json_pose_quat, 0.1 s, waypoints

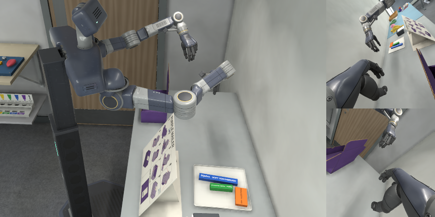R 638 -154 1137, 12 14 -98, 35 92 17, 68, tips 15 6 124, 23 88 126, 7 88 125, -10 40 66, -21 40 59. L 654 132 1166, 10 -17 -98, -1 98 -17, 29, tips 15 -25 124, 24 -69 125, 7 -69 125, -10 -40 66, -22 -40 59. Base. Camera -231 -1244 2001, 38 71 -60, 90 -44 4
{"right": {"position": [0.638, -0.154, 1.137], "rotation": [0.049, 0.182, 0.979, 0.079], "gripper": 0.068, "thumb": [0.015, 0.006, 0.124], "index": [0.023, 0.088, 0.126], "middle": [0.007, 0.088, 0.125], "ring": [-0.010, 0.040, 0.066], "little": [-0.021, 0.040, 0.059]}, "left": {"position": [0.654, 0.132, 1.166], "rotation": [0.051, -0.008, 0.995, -0.087], "gripper": 0.029, "thumb": [0.015, -0.025, 0.124], "index": [0.024, -0.069, 0.125], "middle": [0.007, -0.069, 0.125], "ring": [-0.010, -0.040, 0.066], "little": [-0.022, -0.040, 0.059]}, "base": [0.000, 0.000, 0.000]}

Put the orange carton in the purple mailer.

{"right": {"position": [0.633, -0.173, 1.125], "rotation": [0.046, 0.221, 0.971, 0.077], "thumb": [0.015, 0.005, 0.124], "index": [0.023, 0.089, 0.126], "middle": [0.007, 0.089, 0.125], "ring": [-0.010, 0.040, 0.065], "little": [-0.022, 0.040, 0.058]}, "left": {"position": [0.655, 0.133, 1.165], "thumb": [0.015, -0.024, 0.124], "little": [-0.021, -0.040, 0.060]}}
